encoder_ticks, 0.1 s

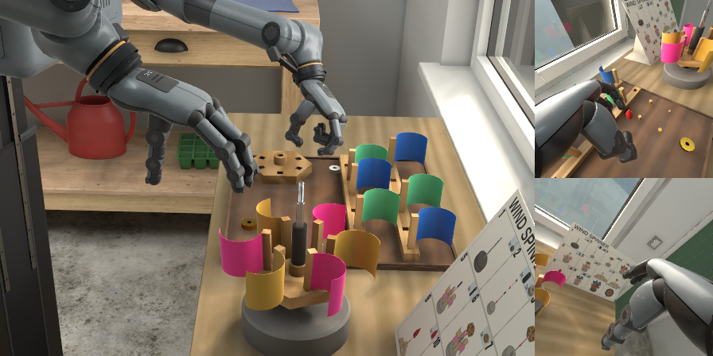R joints 53 123 -59 134 -108 29 -131, 466 -294 379, 22 1 -98, 97 6 22, 96, tips 17 -13 122, 29 106 123, 6 107 125, -18 107 121. L joints -21 52 -4 121 69 -51 7, 417 287 136, -16 -41 -90, -97 24 6, 24, tips 17 -19 108, 26 -74 109, 6 -44 75, -13 -40 67. Torso joints 781. Base. Camera 828 -1047 812, -31 83 -47, 93 36 2
2650,3453,1378,3576,819,2383,555,96,17,-13,122,29,106,123,6,107,125,-18,107,121,1809,2641,2002,3421,2828,1470,2131,24,17,-19,108,26,-74,109,6,-44,75,-13,-40,67,781,0,0,2048

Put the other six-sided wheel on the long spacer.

2650,3452,1378,3576,816,2384,557,96,17,-13,122,29,106,124,6,107,125,-18,107,121,1748,2654,2061,3386,2918,1479,2021,24,17,-19,108,26,-74,109,6,-44,75,-13,-40,67,781,0,0,2048
